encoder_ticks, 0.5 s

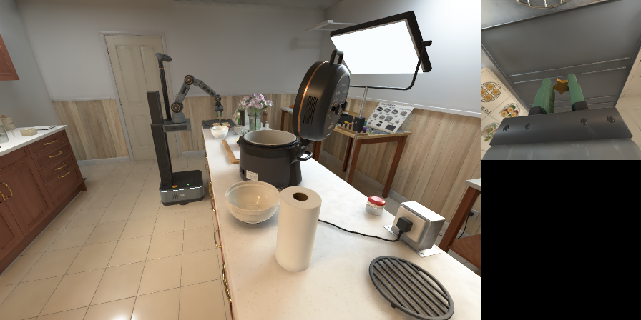R joints 11 24 105 0 51 79, 499 -87 120, 0 0 -100, -100 1 0, 26. Torso joints 568. Base. Camera 204 -2320 545, 21 89 -40, 97 -24 -1
2176,2327,3239,2050,2624,2952,26,568,0,0,2048

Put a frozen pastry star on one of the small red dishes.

2328,2399,3067,2050,2723,2794,24,568,0,0,2048
